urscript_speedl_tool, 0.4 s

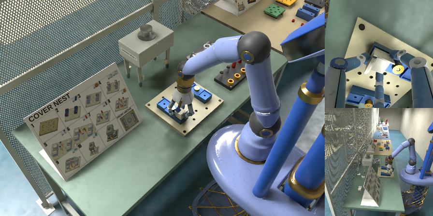R 86 1083 894, -3 100 0, -69 -2 72, 45, tips 0 -28 147, 30 15 149, -26 17 148. Base. Camera 1146, 0 76 65, 100 0 0

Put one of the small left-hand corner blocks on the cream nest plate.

speedl(in_tool([0.000, 0.000, 0.000, 0.00, 0.00, 0.00]), a=5)
rq_move(169)
set_thumb([0.000, -0.001, 0.001])
set_index([0.027, 0.012, 0.005])
set_middle([-0.025, 0.013, 0.004])
set_base([0.000, 0.000, 0.000])
